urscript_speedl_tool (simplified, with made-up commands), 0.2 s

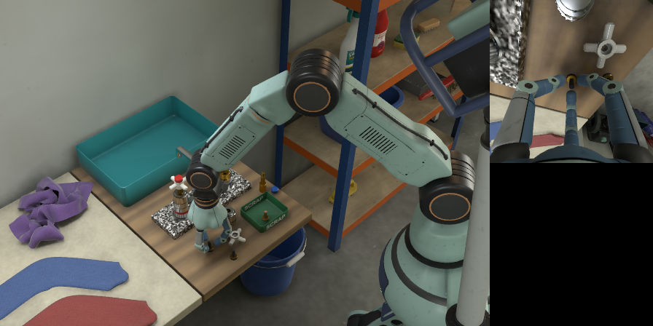R -93 1195 1003, 0 100 0, 58 0 -81, 23, tips 0 -19 146, 17 10 147, -17 10 146. Base. Camera 1226, 0 68 74, 100 0 0

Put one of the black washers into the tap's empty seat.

speedl(in_tool([-0.001, 0.000, 0.002, 0.00, 0.00, 0.00]), a=5)
rq_move(225)
set_thumb([0.000, 0.019, 0.000])
set_index([-0.023, -0.012, 0.000])
set_middle([0.023, -0.010, 0.000])
set_base([0.000, 0.000, 0.00])
